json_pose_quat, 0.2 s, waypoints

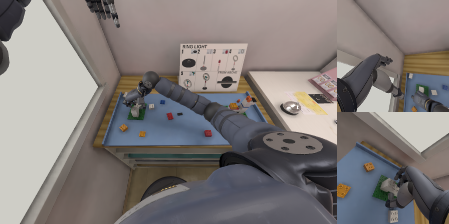R 551 -21 937, 1 1 -100, 54 84 2, 27, tips 16 18 106, 16 76 107, 6 44 74, -10 40 66, -21 39 59. L 649 -45 1311, 0 0 -100, -98 -18 0, 96, tips 15 12 123, 21 -106 124, 4 -106 125, -13 -107 122, -28 -104 102. Head -24 53. Camera 118 -30 1429, 55 -24 -80, -40 -92 0
{"right": {"position": [0.551, -0.021, 0.937], "rotation": [0.003, 0.281, 0.960, 0.008], "gripper": 0.027, "thumb": [0.016, 0.018, 0.106], "index": [0.016, 0.076, 0.107], "middle": [0.006, 0.044, 0.074], "ring": [-0.010, 0.040, 0.066], "little": [-0.021, 0.039, 0.059]}, "left": {"position": [0.649, -0.045, 1.311], "rotation": [0.001, -0.767, 0.641, -0.001], "gripper": 0.096, "thumb": [0.015, 0.012, 0.123], "index": [0.021, -0.106, 0.124], "middle": [0.004, -0.106, 0.125], "ring": [-0.013, -0.107, 0.122], "little": [-0.028, -0.104, 0.102]}, "head": [-0.411, 0.928]}

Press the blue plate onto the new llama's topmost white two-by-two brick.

{"right": {"position": [0.554, -0.030, 0.952], "rotation": [0.003, 0.280, 0.960, 0.008], "thumb": [0.016, 0.017, 0.106], "middle": [0.006, 0.043, 0.074], "ring": [-0.010, 0.040, 0.065]}}
